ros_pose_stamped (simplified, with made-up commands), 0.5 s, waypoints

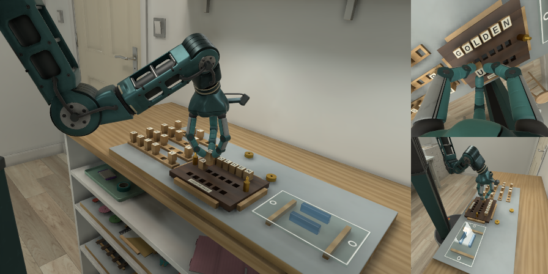R 266 -371 98, -8 -10 -99, -99 10 7, 18, tips 0 -16 152, 15 9 151, -15 9 152. Base. Camera -396 -437 402, 92 11 -37, 14 -99 6
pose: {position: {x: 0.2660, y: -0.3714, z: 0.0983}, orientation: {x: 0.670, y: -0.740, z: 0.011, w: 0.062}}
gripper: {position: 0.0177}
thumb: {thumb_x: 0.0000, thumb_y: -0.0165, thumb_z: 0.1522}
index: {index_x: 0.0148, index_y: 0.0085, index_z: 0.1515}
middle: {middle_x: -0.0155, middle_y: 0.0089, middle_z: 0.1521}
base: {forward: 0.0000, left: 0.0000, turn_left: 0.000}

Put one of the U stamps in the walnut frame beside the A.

pose: {position: {x: 0.2660, y: -0.3714, z: 0.0843}, orientation: {x: 0.670, y: -0.740, z: 0.013, w: 0.065}}
gripper: {position: 0.0031}
thumb: {thumb_x: 0.0000, thumb_y: -0.0090, thumb_z: 0.1492}
index: {index_x: 0.0082, index_y: 0.0050, index_z: 0.1489}
middle: {middle_x: -0.0069, middle_y: 0.0034, middle_z: 0.1481}
base: {forward: 0.0000, left: 0.0000, turn_left: 0.001}
